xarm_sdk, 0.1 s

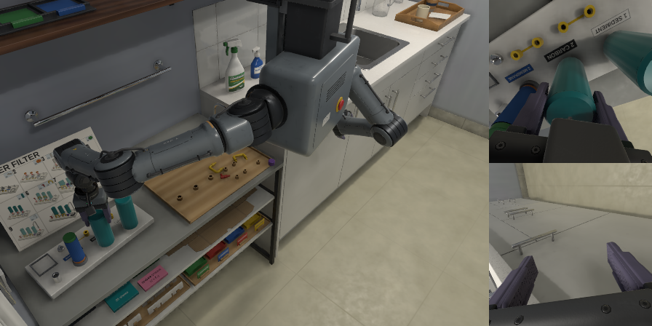R 19 -593 66, -4 -71 -70, -2 70 -71, 94. L 490 484 143, 0 0 -100, -71 -71 0, 59. Base. Camera -387 925 1118, 41 -64 -65, -84 -54 0
right.set_servo_cartesian([18.6, -593.0, 66.2, -134.4, -2.4, 178.9])
right.set_gripper_position(850)
left.set_servo_cartesian([490.4, 483.6, 142.8, -180.0, -0.1, -44.9])
left.set_gripper_position(531)
base.move(0.0, 0.0, 0.0)

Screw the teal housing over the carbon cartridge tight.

right.set_servo_cartesian([18.5, -593.0, 66.1, -134.4, -2.4, 178.9])
left.set_servo_cartesian([489.9, 484.6, 140.9, -180.0, -0.1, -68.4])
left.set_gripper_position(510)
base.move(0.1, 0.0, 0.0)
